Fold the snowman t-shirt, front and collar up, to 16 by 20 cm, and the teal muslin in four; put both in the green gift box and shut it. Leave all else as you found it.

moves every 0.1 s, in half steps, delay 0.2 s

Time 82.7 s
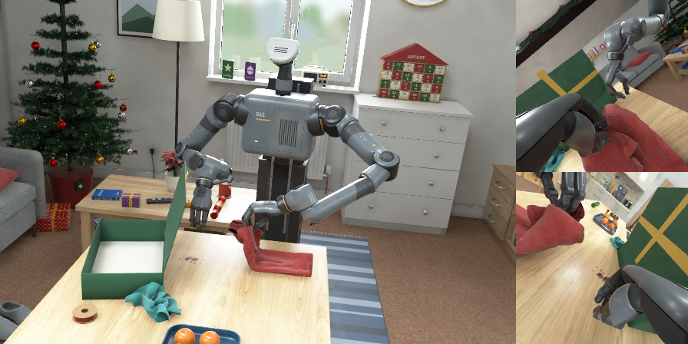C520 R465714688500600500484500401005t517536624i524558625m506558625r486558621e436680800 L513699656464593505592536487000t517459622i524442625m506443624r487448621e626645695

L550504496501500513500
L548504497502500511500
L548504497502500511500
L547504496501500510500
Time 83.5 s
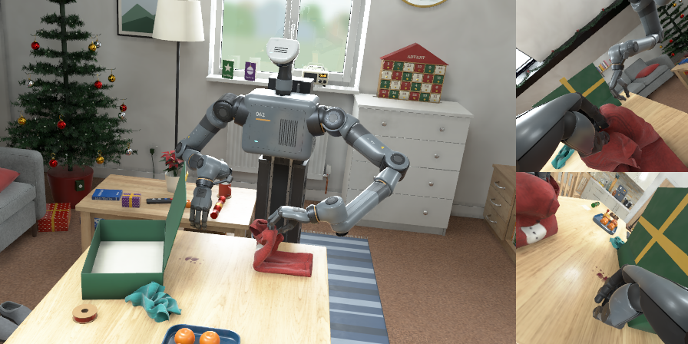C520 R465714688500600500484500401005t517536624i524558625m506558625r486558621e436680800 L533700654449586507585551489000t517459622i524442625m506443624r487448621e638650709

L538524498501500510500
L536526498501500507500
L534526499501500507500
L531526499501500507500
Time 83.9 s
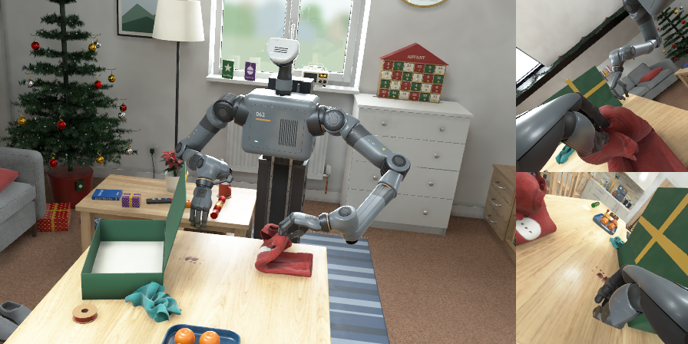C520 R465714688500600500484500401005t517536624i524558625m506558625r486558621e436680800 L541705653443582508581557489000t517459622i524442625m506443624r487448621e639653712

L527524500
L524526500501500504500
L523526501501500504500
L520526501501500504500
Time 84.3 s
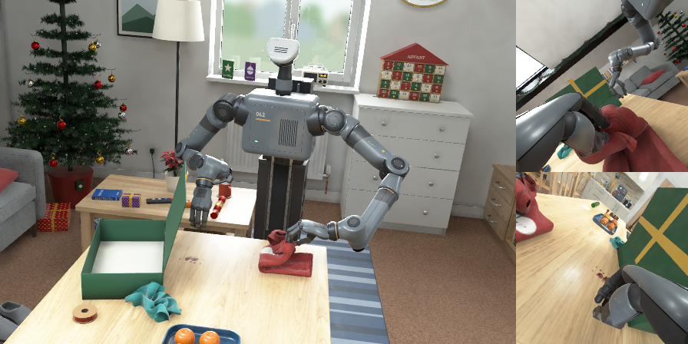C520 R465714688500600500484500401005t517536624i524558625m506558625r486558621e436680800 L547711652440579509579561489000t517459622i524442625m506443624r487448621e638656714

L520526501500500503500
L517526501500500503500
L515524502500500503500
L514522504500500503500
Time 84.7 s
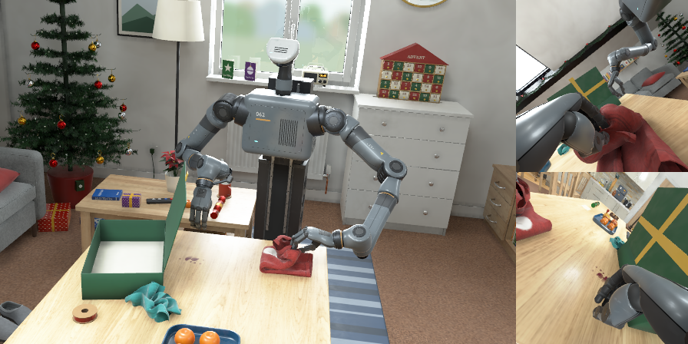C520 R465714688500600500484500401005t517536624i524558625m506558625r486558621e436680800 L551716651438578509577563489000t517459622i524442625m506443624r487448621e637659715

L513520502
L505512503
hold
L500502503
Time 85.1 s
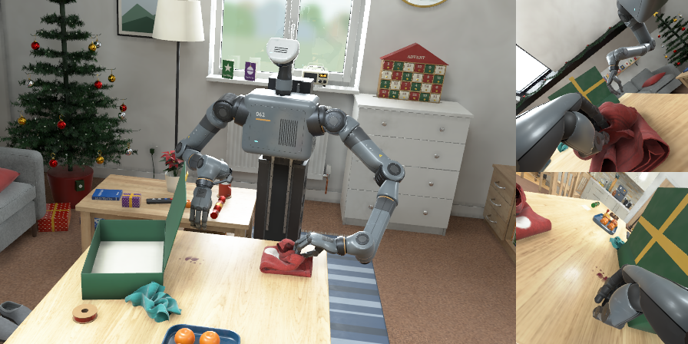C520 R465714688500600500484500401005t517536624i524558625m506558625r486558621e436680800 L553720651437577509576564489000t517459622i524442625m506443624r487448621e636661715

hold
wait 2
L503498503500500503500
Lt502483493i499514495m500506497r500498500
L501498504t501498499i500503498m500499499r499493500
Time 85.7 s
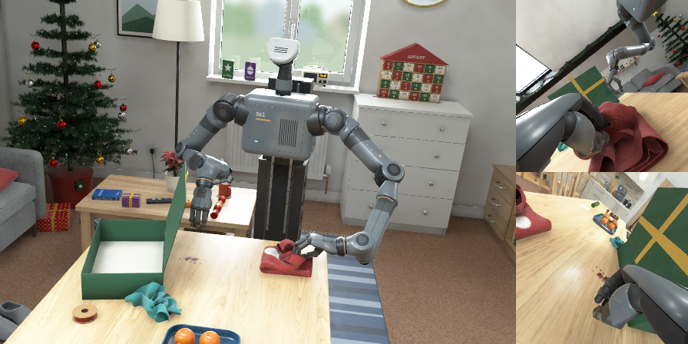C520 R465714688500600500484500401005t517536624i524558625m506558625r486558621e436680800 L553720651436577509576564489000t517459622i524442625m506443624r487448621e635661715

L501496504t500506502i500499500m500498500r499492500
L501496504t500514502i501492500m500492500r499492500
L501496504t500516501i501490500m500491500r499491500
Lt500511501i501492500m500493501
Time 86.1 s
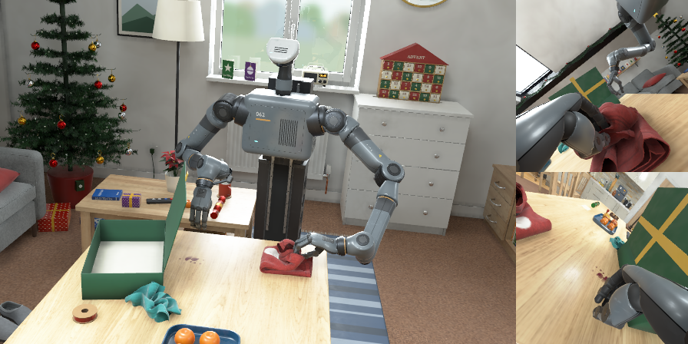C520 R465714688500600500484500401005t517536624i524558625m506558625r486558621e436680800 L553719651436576509575565489009t517465623i525440625m506439624r486440621e636661715

Lt500503500i500498500m500498500
Lt500499500
Lt500498500m500501500
hold
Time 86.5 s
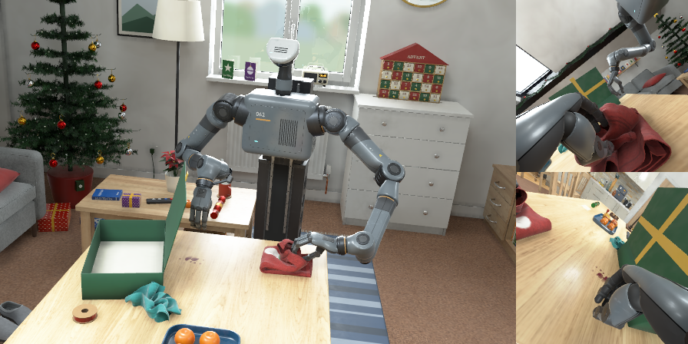C520 R465714688500600500484500401005t517536624i524558625m506558625r486558621e436680800 L553719651436576509575565489023t517474624i525433625m506433625r486434621e636661715

hold
L500500503499498496500
L501502504498498491500
L501502504499500490500
L501500504499500490500
L501500504498500489500
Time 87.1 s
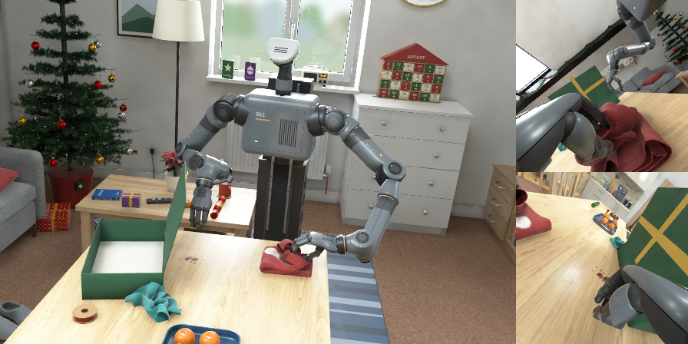C520 R465714688500600500484500401005t517536624i524558625m506558625r486558621e436680800 L554719651439579508578561489023t517473624i525434625m506433625r486434621e637659715

L504504504498500489500
L504502504499500487500
L504502504498498486500
L503502503497498484500
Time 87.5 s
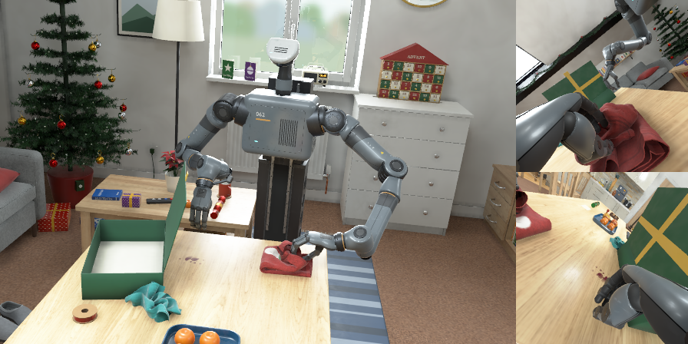C520 R465714688500600500484500401005t517536624i524558625m506558625r486558621e436680800 L554720651446584508583554489023t517473624i525434625m506433625r486434621e638656714

L504502504497500484500
L504502504498500486500
L505502503498500486500
L505502506498500483500
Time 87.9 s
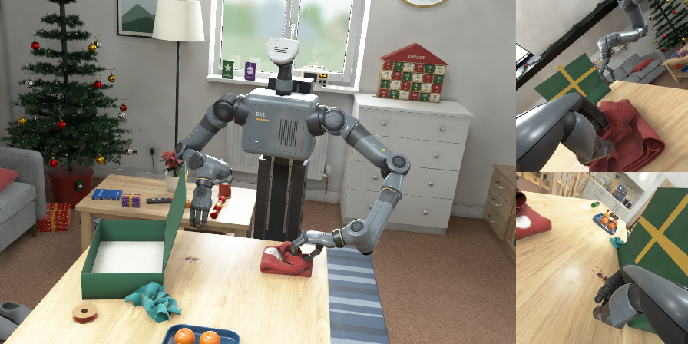C520 R465714688500600500484500401005t517536624i524558625m506558625r486558621e436680800 L555720651458591506590542488023t517473624i525434625m506433625r486434621e640652713

L505502506497500481500
L507500505497500481500
L507502507497500481500
L507500505495500480500
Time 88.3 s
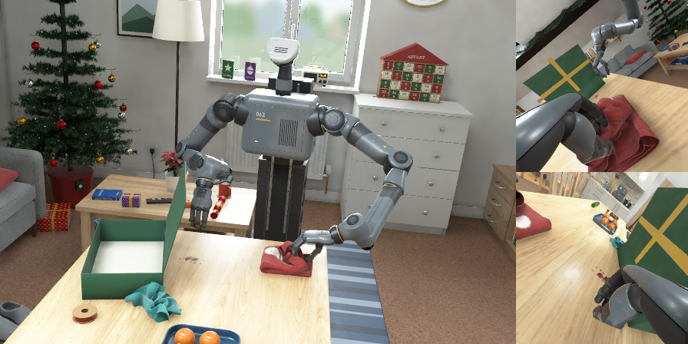C520 R465714688500600500484500401005t517536624i524558625m506558625r486558621e436680800 L556721651469595504594531488023t517473624i525434625m506433625r486434621e641647711

L508502506497500479500
L511502506498500480500
L512502505497500481500
L514502504498500483500
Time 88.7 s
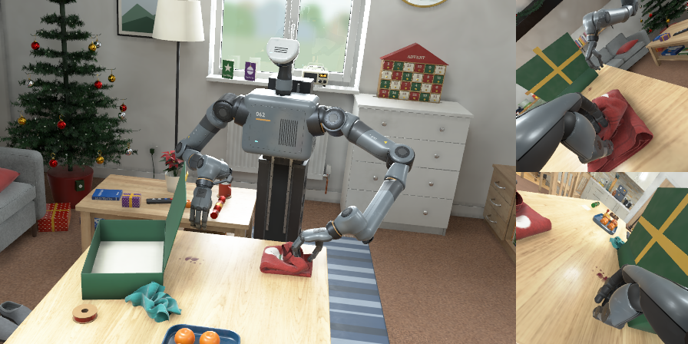C520 R465714688500600500484500401005t517536624i524558625m506558625r486558621e436680800 L558721652484599502598516487023t517473624i525434625m506433625r486434621e641641709

L520502504498500486500
L531502502498500489500
L544502501499500490500
L551502500
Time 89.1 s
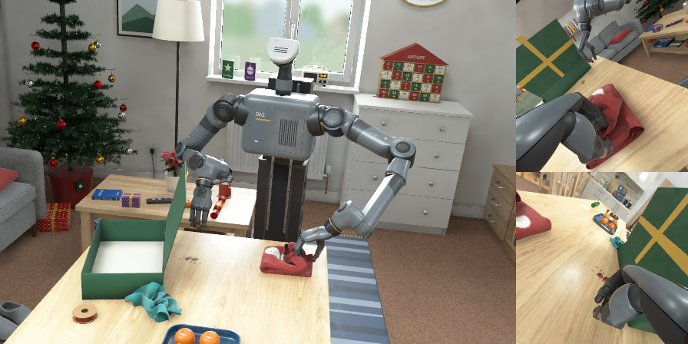C520 R465714688500600500484500401005t517536624i524558625m506558625r486558621e436680800 L562721652496600500599504487023t517473624i525434625m506433625r486434621e642637708

L554500500500500497500
L550498499
L544492495
L537482496
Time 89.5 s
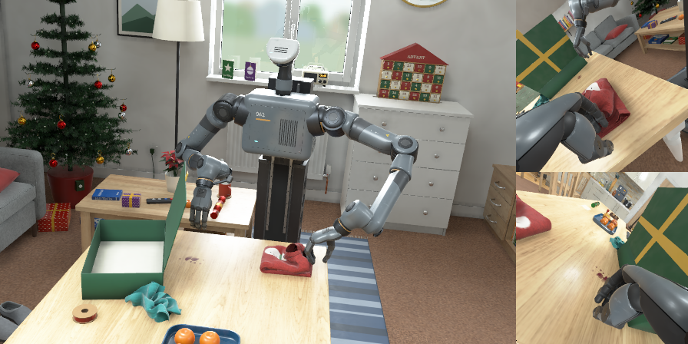C520 R465714688500600500484500401005t517536624i524558625m506558625r486558621e436680800 L573721651500600500599500487023t517473624i525434625m506433625r486434621e645634711

L527470497
L517464501
L510462502
L506462500
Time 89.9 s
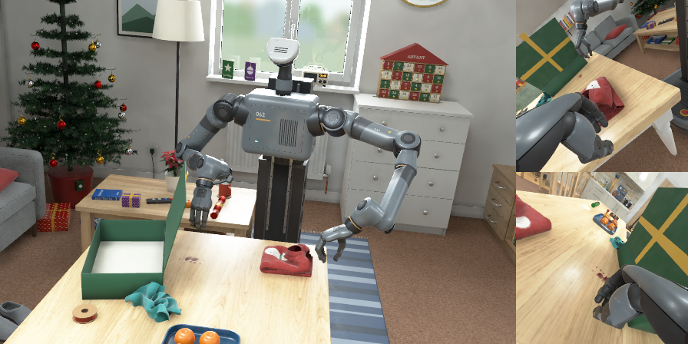C520 R465714688500600500484500401005t517536624i524558625m506558625r486558621e436680800 L580716650500600500599500487023t517473624i525434625m506433625r486434621e647629713

L503464500
L501468501
L500470503
L498470504
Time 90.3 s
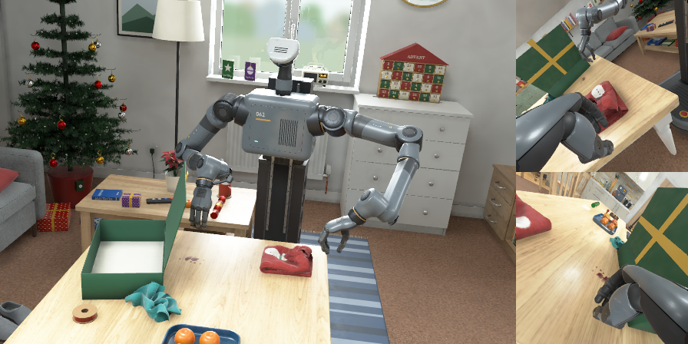C520 R465714688500600500484500401005t517536624i524558625m506558625r486558621e436680800 L581708649500600500599500487023t517473624i525434625m506433625r486434621e648625715

L497470503
L497472503
L497478503
L500488503
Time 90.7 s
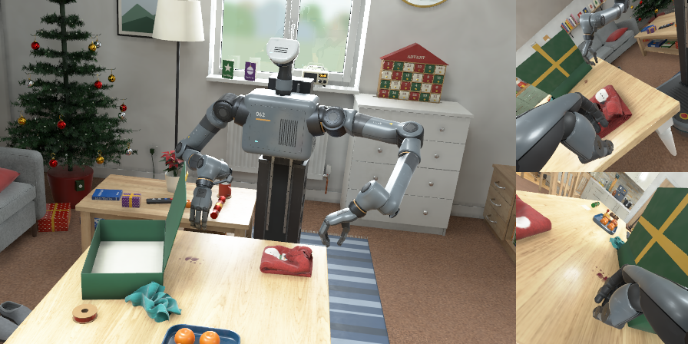C520 R465714688500600500484500401005t517536624i524558625m506558625r486558621e436680800 L580701649500600500599500487023t517473624i525434625m506433625r486434621e649622715

hold
hold
hold
hold
hold
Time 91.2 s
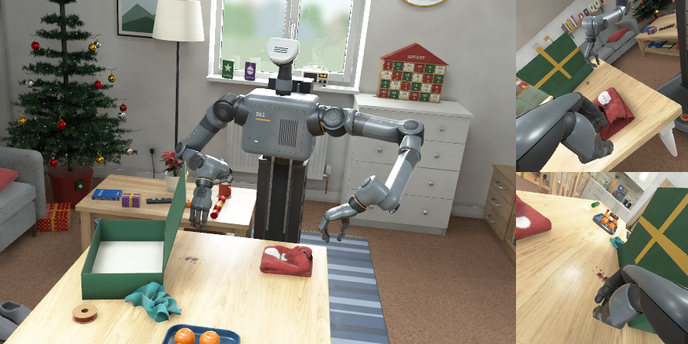C520 R465714688500600500484500401005t517536624i524558625m506558625r486558621e436680800 L580699649500600500599500487023t517473624i525434625m506433625r486434621e649621716

hold
L503502506
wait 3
L500500503497494505500t500499500
L496500504497488511500r500501500
L494500505495484515500t500499500i500501500m500501500
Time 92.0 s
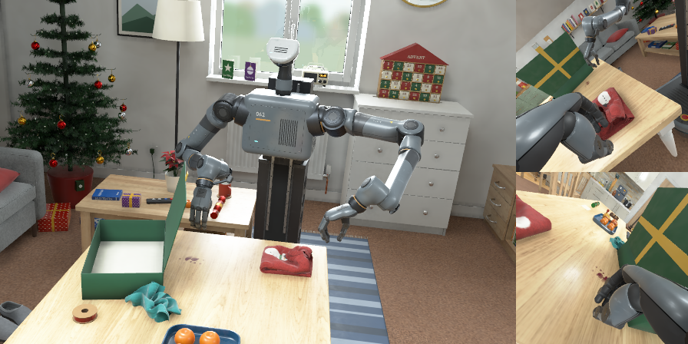C520 R465714688500600500484500401005t517536624i524558625m506558625r486558621e436680800 L580699649500600500599500488023t517473624i525434625m506433625r486434621e649621716

L493500504493484517500i500501500
L494500505495482515500t500495499i500502500m500502500
L491500505496480517500t500498500i500502500m500502500r500501500
L491500505495480518500t500496499
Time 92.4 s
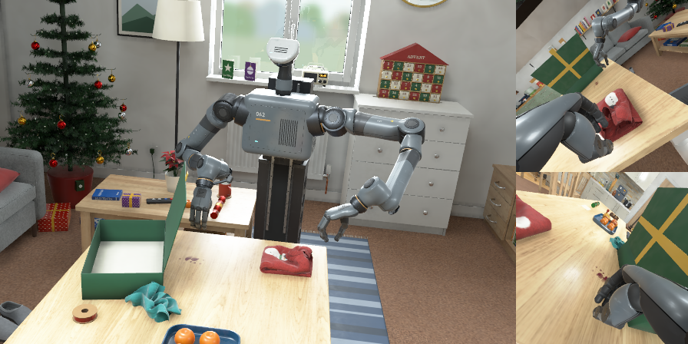C520 R465714688500600500484500401005t517536624i524558625m506558625r486558621e436680800 L577698649489599496599511499021t517472624i525434625m506434625r486434621e651620721

L493500507493478517500t499500500i500501500m500502500
L491500508495476515500t500497499i500502499r500502500
L491498508496476517500t500500501i500501500r500501500
L491498508496476517500t500499500i500502500r500502500
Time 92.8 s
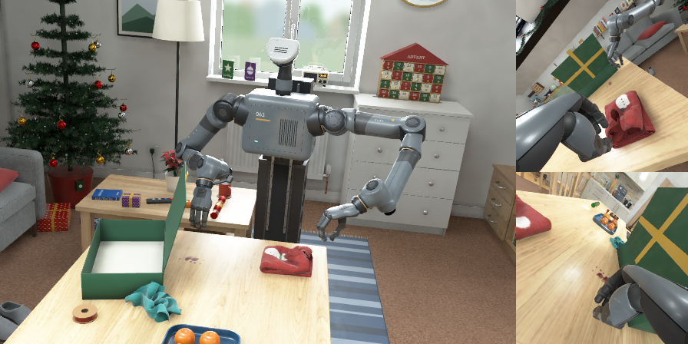C520 R465714688500600500484500401005t517536624i524558625m506558625r486558621e436680800 L574698649477597489596524517015t517469623i525437624m506437625r486436621e653619725

L491500508496474514500t500500501i500500501m500501500
L491500511498472513500t500498500i500501500m500502500
L489500512499472511500t500501500m500501500r500502500
L489500512498472510500t500499500i500501500m500501500
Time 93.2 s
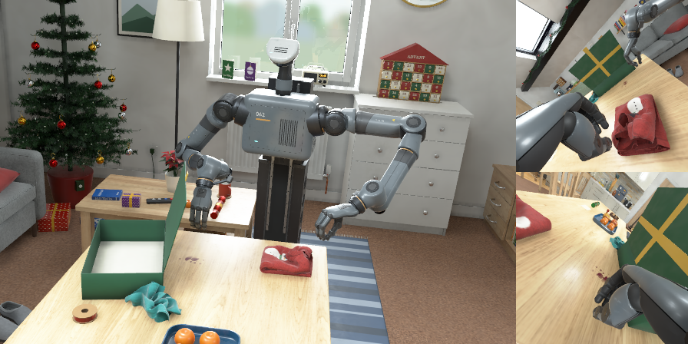C520 R465714688500600500484500401005t517536624i524558625m506558625r486558621e436680800 L571698649471594483589534531014t517468624i525438625m506438625r486437621e655621731

L488500511500472508500
L487500512501472507500t500495499i500502499m500501499
L485500511503472506500t500499500i500502500m500501500r500501500
L487500509504474504500m500501500
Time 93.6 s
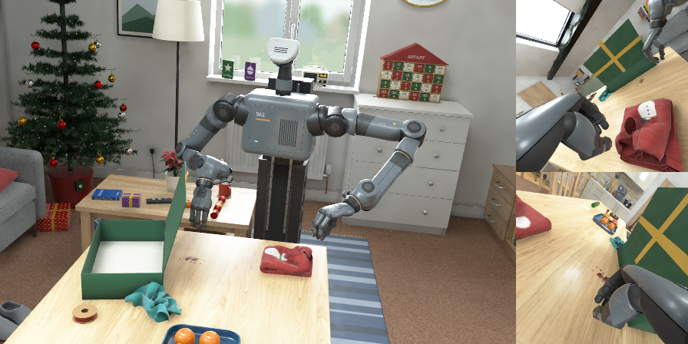C520 R465714688500600500484500401005t517536624i524558625m506558625r486558621e436680800 L568698649468592477578539549012t517467624i525438625m506439625r486439620e657629737

L485500508505474503500m500501500
L484504509506474500500m500501500
L484506509507474499500m500499500r500501500
L487506506509474498500t500499500i500501500m500501500
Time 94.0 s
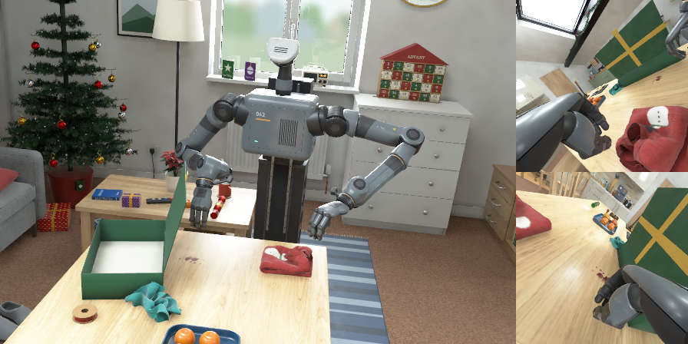C520 R465714688500600500484500401005t517536624i524558625m506558625r486558621e436680799 L563699650472592473563539568009t517466624i525440625m506440624r486440620e656636740

L487506504510474496500m500499500e486514451
L486508505512474495500t500496499i500503499m500501500
L487510504512476495500t500499500i500501500
L487512504513478494500m500502500
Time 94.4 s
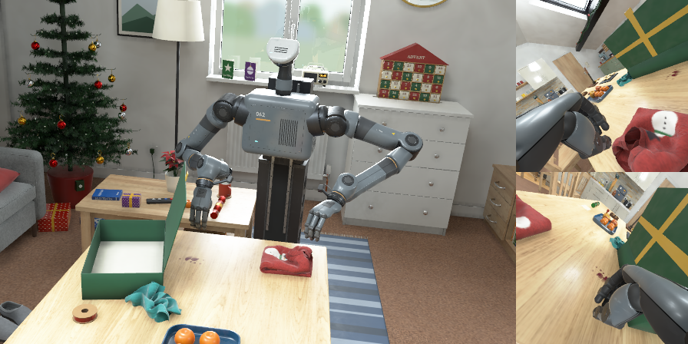C520 R465714688500600500484500401005t517536624i524558625m506558625r486558621e436680800 L560700650478594475550533580008t517465624i525441625m506440624r486441620e655639735

L487510504515478492500
L490510504515478492500
L490510504515480492500i500501500r500501500
L490510504513482491500
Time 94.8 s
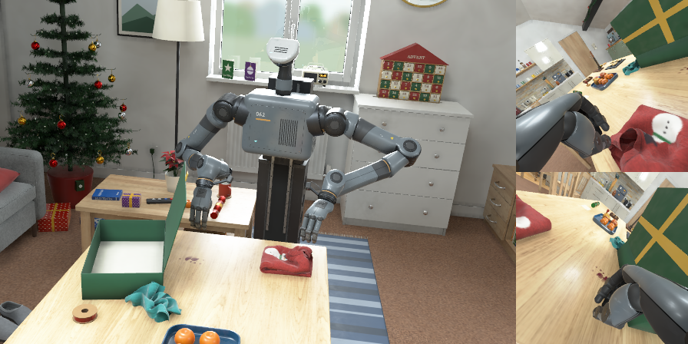C520 R465714688500600500484500401005t517536624i524558625m506558625r486558621e436680800 L557702650487597482536522591006t517464624i525442625m506442624r486441620e651645728

L491510502513482491500
L491510502515484492500
L491510502513484494500
L493508501512486492500
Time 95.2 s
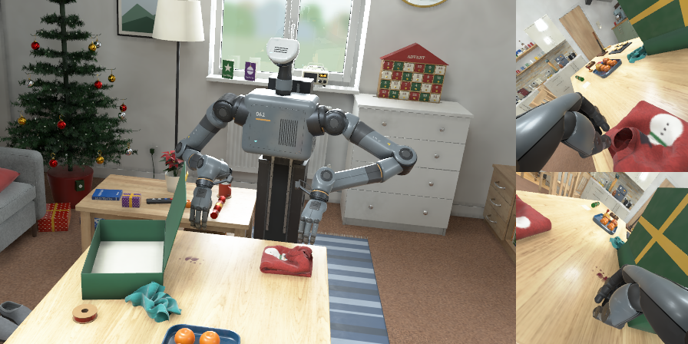C520 R465714688500600500484500401005t517536624i524558625m506558625r486558621e436680800 L555704650495599491524510597006t517465624i524443625m506442624r486442620e646651722

L496508501510488493500
L499506501506492495500
L500504503
hold
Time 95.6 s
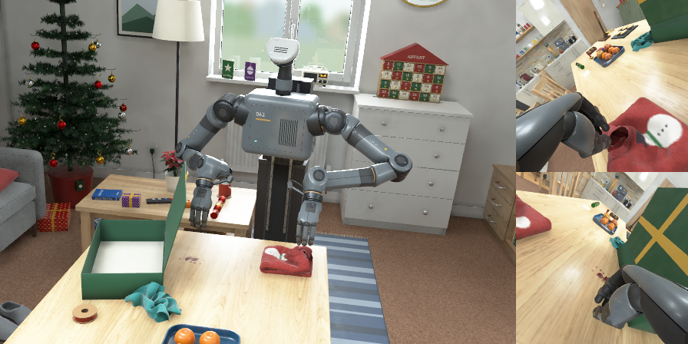C520 R465714688500600500484500401005t517536624i524558625m506558625r486558621e436680800 L553706651500600500514500599006t517465624i524443625m506442624r486442620e641655717

hold
L501508504t500499500m500501500r500501501
L501516507i500501500m500499500
L501522510t500496499i500503499m500501500r500501500
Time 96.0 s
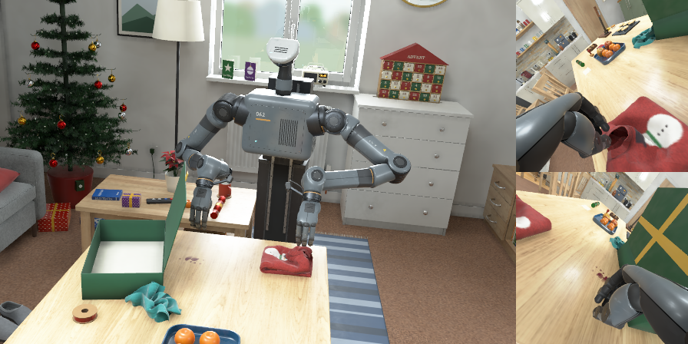C520 R465714688500600500484500401005t517536624i524558625m506558625r486558621e436680800 L553706651501600500514500599005t517464624i524443625m506442624r486442621e641655717

L502526509t500499500i500501500
L501528507
L503528506i500499500
L504528507e487510488
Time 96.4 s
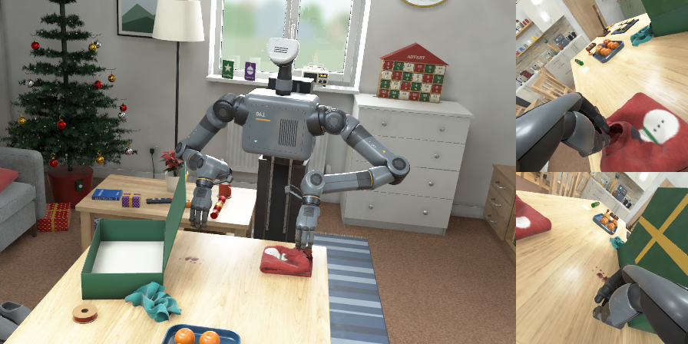C520 R465714688500600500484500401005t517536624i524558625m506558625r486558621e436680800 L553711652501600500514500599002t517463623i524444625m506443624r487443621e641657719

L505526506
L505522503
L503518503
L503512503
